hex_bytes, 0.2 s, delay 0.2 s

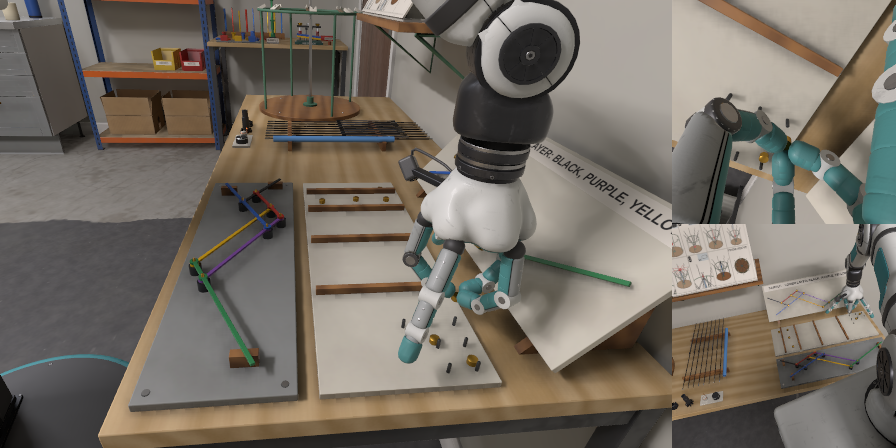R 143 279 336, 0 100 0, 94 0 -35, 5, tips 0 -10 132, 106 -35 135, 7 9 132, -7 8 133, -102 -33 138. Camera 320, 2 49 87, 100 -4 0

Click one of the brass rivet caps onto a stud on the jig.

7255A97F17FC800AEAFC8800800800800800800800800800800800800800800800
